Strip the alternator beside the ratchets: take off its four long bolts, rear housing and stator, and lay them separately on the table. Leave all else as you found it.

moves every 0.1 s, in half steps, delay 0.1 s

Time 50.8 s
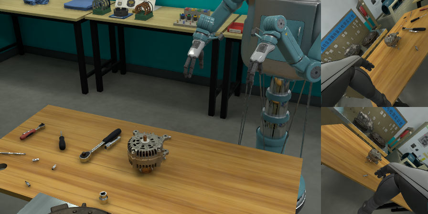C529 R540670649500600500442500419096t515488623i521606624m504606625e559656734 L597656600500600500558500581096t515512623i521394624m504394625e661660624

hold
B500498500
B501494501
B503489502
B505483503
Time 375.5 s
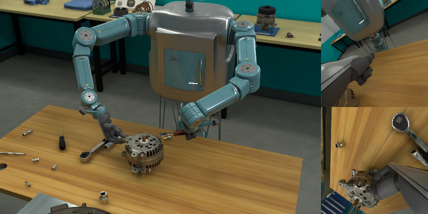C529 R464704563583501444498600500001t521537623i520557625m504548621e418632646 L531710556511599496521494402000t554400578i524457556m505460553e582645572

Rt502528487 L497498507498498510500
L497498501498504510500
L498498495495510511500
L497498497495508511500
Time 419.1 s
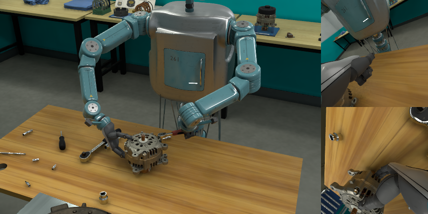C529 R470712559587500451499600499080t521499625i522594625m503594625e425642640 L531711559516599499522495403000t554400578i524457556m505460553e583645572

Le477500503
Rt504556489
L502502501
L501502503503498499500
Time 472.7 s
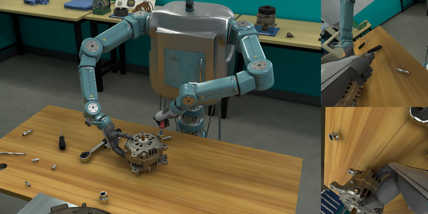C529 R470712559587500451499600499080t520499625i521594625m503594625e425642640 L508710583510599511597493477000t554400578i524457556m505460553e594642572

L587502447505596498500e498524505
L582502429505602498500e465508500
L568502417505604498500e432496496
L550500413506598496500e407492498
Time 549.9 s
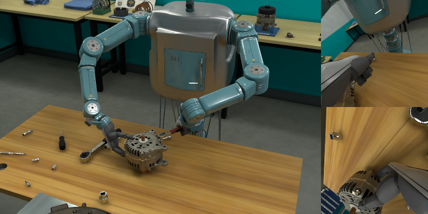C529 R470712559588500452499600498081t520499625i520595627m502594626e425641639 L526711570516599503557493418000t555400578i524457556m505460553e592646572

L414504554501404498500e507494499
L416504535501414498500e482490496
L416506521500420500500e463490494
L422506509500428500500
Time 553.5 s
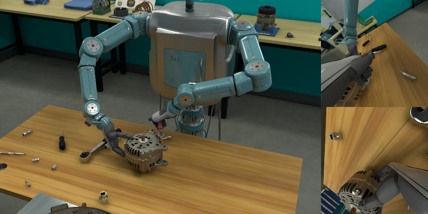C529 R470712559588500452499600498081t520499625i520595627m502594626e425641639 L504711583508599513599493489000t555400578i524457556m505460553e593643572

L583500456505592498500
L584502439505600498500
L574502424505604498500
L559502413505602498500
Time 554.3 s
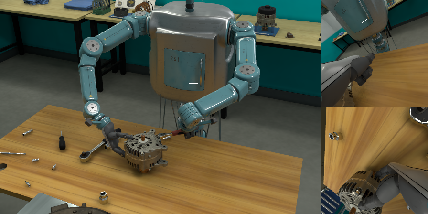C529 R470712559588500452499600498081t520499625i520595627m502594626e425641639 L531711558516599498520495402000t555400578i524457556m505460553e579646573

L471502575499426497500
L451504585499408497500
L432504583501398498500e560504503
L418504571503396499500e532496501
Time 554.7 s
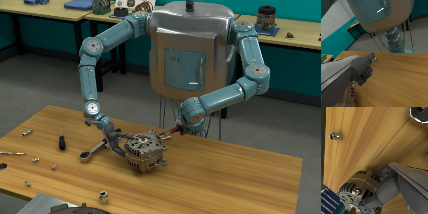C529 R470712559588500452499600498081t520499625i520595627m502594626e425641639 L525711570516599503559493420000t555400578i524457556m505460553e593647573

L413504551503404499500e501492498
L415506534501414498500
L417506518500422500500
L425506506500430500500
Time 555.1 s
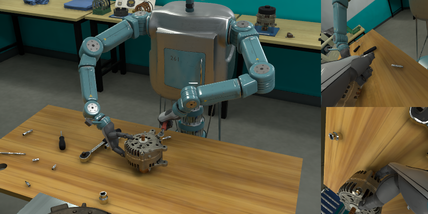C529 R470712559588500452499600498081t520499625i520595627m502594626e425641639 L508711582510599512597492478000t555400578i524457556m505460553e595645572

hold
L513504499503514499500
L559504496503556499500
L576504486503574499500
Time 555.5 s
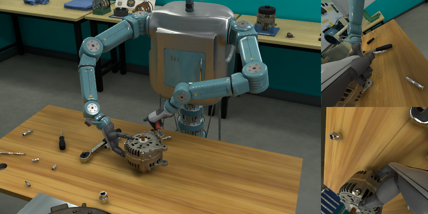C529 R470712559588500452499600498081t520499625i520595627m502594626e425641639 L500711584506599514600493503000t555400578i524457556m505460553e591644572

L579504476503580499500e532522508
L587504458503592497500e512526508
L588504441503602497500e483514503
L579504422505608498500e449500497
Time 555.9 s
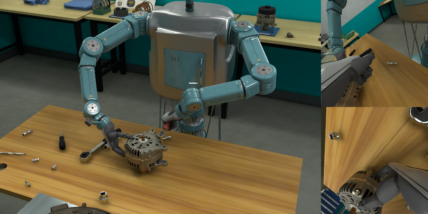C529 R470712559588500452499600498081t520499625i520595627m502594626e425641639 L516711579513599508586493450000t555400578i524457556m505460553e597647573

L562502412506606496500e418492498
L540502415506592496500e400492503
L522504431503572497500e405492508
L506502481502522496500e468498503
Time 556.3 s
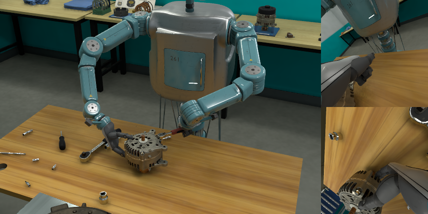C529 R470712559588500452499600498081t520499625i520595627m502594626e425641639 L530711562516599500532495405000t555400578i524457556m505460553e584646573

L492502533502470496500e538506498
L472504571501430498500e578510498
L453506586499408497500e582510502
L433506586499398497500e564508505
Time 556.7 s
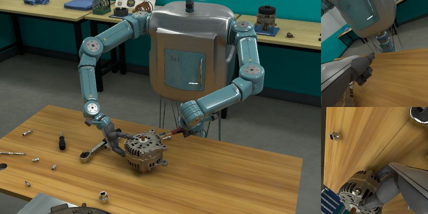C529 R470712559588501452499600498081t520499625i520595627m502594626e425641639 L529711565516599501543494410000t555400578i524457556m505460553e588646572

L417506572501396498500e536504503
L414506554503404499500e506498501
L416506535503414499500
L418508520501422498500
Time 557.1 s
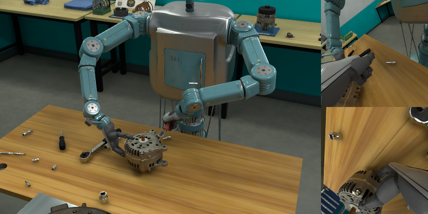C529 R470712559588500452499600498081t520499625i520595627m502594626e425641639 L513711581512599510592493462000t555400578i524457556m505460553e597647573

L422506507501428498500
L454508499500458500500
L509506500501510498500
L556508497501552498500
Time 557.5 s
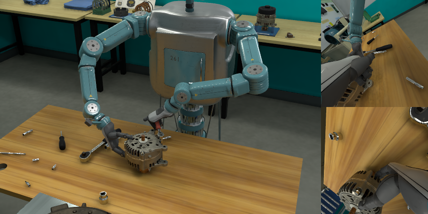C529 R470712559588500452499600498081t520499625i520595627m502594626e425641639 L498711583505599514599494509000t555400578i524457556m505460553e590646572

L578506487502574496500
Rm501481499 L584504474503584497500
L586504460505592498500
L585504442505600498500
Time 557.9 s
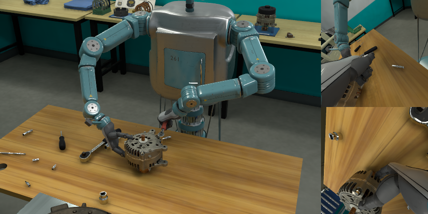C529 R470712559588500452499600498081t520499625i520595627m503594626e425641639 L512711581511599510593493465000t555400578i524457556m505460553e597646573

L577504427505604498500e451498496
L561504413505604498500e420492497
L543504414503594497500e403490500
L524502427504576495500
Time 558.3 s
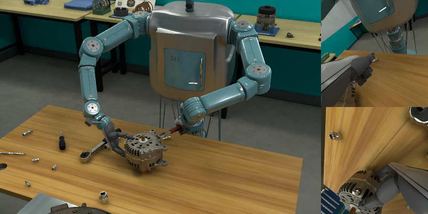C529 R470712559588500452499600499081t520499625i520595627m503594626e425641639 L528711567515599502548494412000t555400578i524457556m505460553e590646572

L507500475502528495500
Rm500481499 L491500529502474496500
L473502569499432497500
L455504585499410497500e583506500
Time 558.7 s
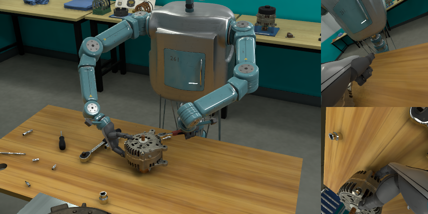C529 R470712559588500452499600499081t520499625i520595627m503594626e425641639 L530711561516599499528495404000t555400578i524457556m505460553e583645572

L435502585501400498500e565502503
L419504573501396498500e536498503
L414504555501404498500e507494499
L416506535501414498500e485488495
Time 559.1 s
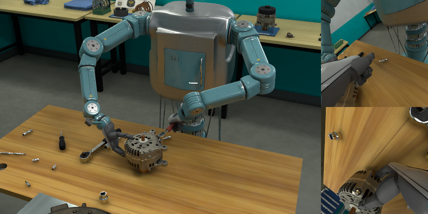C529 R470712559588500452499600499081t520499625i520595627m503594626e425641639 L518711578514599507583493445000t555400578i524457556m505460553e597646573

L418506520501422498500
L424506508500428500500
L445506500500450500500
L498504499503500499500
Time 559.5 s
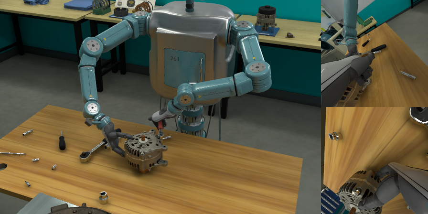C529 R470712559588500452499600499081t520499625i520595627m503594626e425641639 L501711583507599513600493501000t555400578i524457556m505460553e591644572

L547504499503544497500
L573506489501570498500
L578504478503578499500
L584502463503588497500e520526509
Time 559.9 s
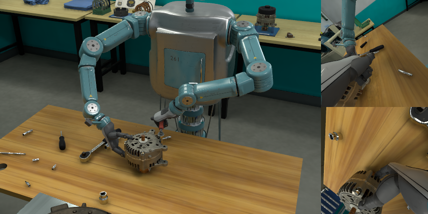C529 R470712559588500452499600499081t521499625i520595627m503594626e425641639 L506711583509599512598493482000t555400578i524457556m505460553e594643572

L587502443503600497500e493522506
L581502427505606498500e461508500
L567500414506606496500e426496498
L547500414506596496500e404488499
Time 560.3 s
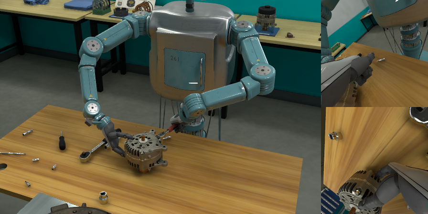C529 R470712559588500452499600499081t520499625i520595627m503594626e425641639 L524711572515599504566494425000t555400578i524457556m505460553e595647573

L526500422506582496500e394484507
L511500446503556497500e415488508
L504498476503526497500
L501498494502508496500
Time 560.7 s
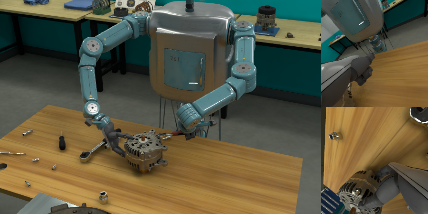C529 R470712559588500452499600499081t520499625i520595627m503594626e425641639 L531711557515599497515495401000t555400578i524457556m505460553e577644573

hold
hold
L494502528501474498500
L485500557501446498500
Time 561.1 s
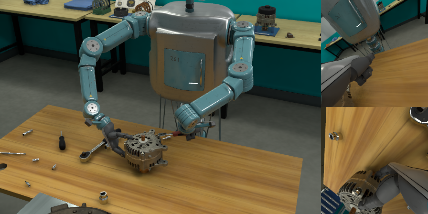C529 R470712559588500452499600499081t521499625i520595627m503594626e425641639 L531711556516599497512495401000t555400578i524457556m505460553e576644573

L469500578499422497500e589506496
Ri499475502 L451502585499408497500e581504501
L433504582500400500500e560502503
Rt508557490 L419504567500400500500e532498501
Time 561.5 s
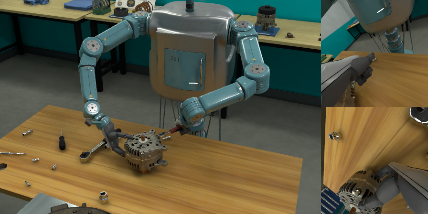C529 R470712559588500452499600499081t521499625i520595627m503594626e425641639 L525711571516599503559493420000t555400578i524457556m505460553e593645572

Rt508556490i499475502 L416502550501408498500e503492497
L417502533503416499500e480486495
L419502519502424501500
Rm499481499 L425504506500430500500
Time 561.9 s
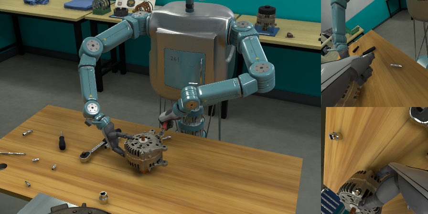C529 R470712559588501452499600499081t521499625i520596627m503594626e425641639 L508711582511599512597493475000t555400578i524457556m505460553e595644572

L447504500500452500500
L503504499501504498500
L552502497503548499500
L576502486503572499500
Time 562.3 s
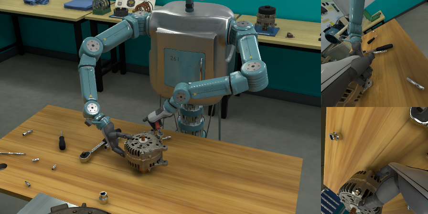C529 R470712559588501452499600498081t521499625i520596627m502594626e425641639 L499711584507599514600493505000t555400578i524457556m505460553e589642571

R502506501 L581502477504580500500e538528508
L583500463505588498500e520530509
L586502446505596498500e494518504
L578500430505602498500e461504498
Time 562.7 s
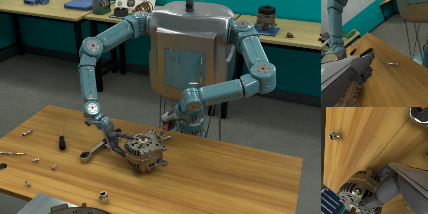C529 R470712559588501452498600498081t520499625i520596627m502594626e425641639 L516711579513599509588493453000t555400578i524457556m505460553e597646573

L565500415505604498500e428496498
L546502413505596498500e405492501
L529500421506582496500
L510500463504540495500
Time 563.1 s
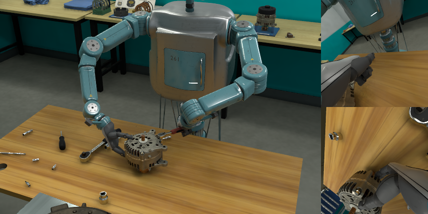C529 R470712559588501452498600499081t520499625i520596627m502594626e425641639 L529711563515599499536494407000t555400578i524457556m505460553e586645572

Rt508557490 L494500519502484496500
L478502564501438498500
L458502584501412498500e586508499
L437502586501400498500e572502502
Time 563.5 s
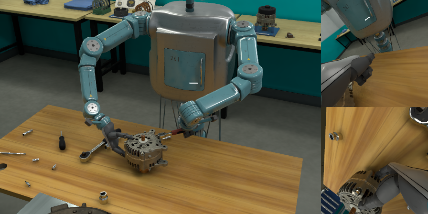C529 R470712559588501452498600499081t520499625i520596627m502594626e425641639 L529711564516599500538494408000t555400578i524457556m505460553e587646572

Rm500481498 L422504577501396498500e543500502
L416504559503402499500e513496499
L417504539503412499500
L418504522501420498500
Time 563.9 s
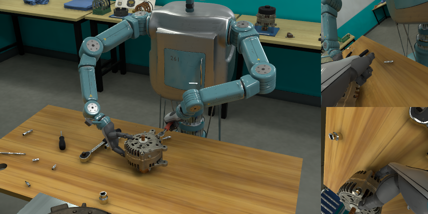C529 R470712559588501452499600498081t520499625i520596627m502594626e425641639 L514711580512599509590493457000t555400578i524457556m505460553e597645572

L423506509500428500500
L438506501500442500500
L487504501503488499500
L540504498503538499500
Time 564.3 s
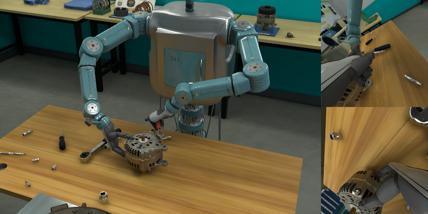C529 R470712559588501452499600498081t520499625i520596627m502594626e425641639 L498711583506599514599493508000t555400578i524457556m505460553e589644572

L572504491503568499500
L579504481503578499500
L583502467503586497500e525526509
L588504450503596497500e501524507
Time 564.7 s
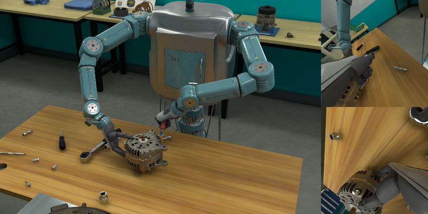C529 R470712559588501452498600498081t521499625i520596627m502594626e425641639 L510711582510599511595493471000t555400578i524457556m505460553e596644572

L586504431505604498500e469510501
L572502414506608496500e433496498
L551502411506600496500e408492500
L532502420506584496500e399492505
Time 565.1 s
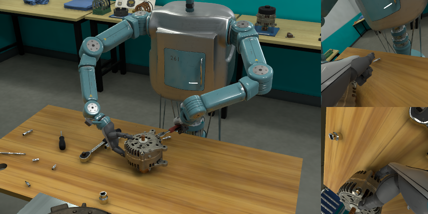C529 R470712559588501452499600498081t520499625i520596627m502594626e425641639 L527710568515599502554493416000t555400578i524457556m505460553e592646572

L515504452503550497500e431494506
L499504508502496496500
L482502555500446496500
Rt507557490 L463502582502416496500
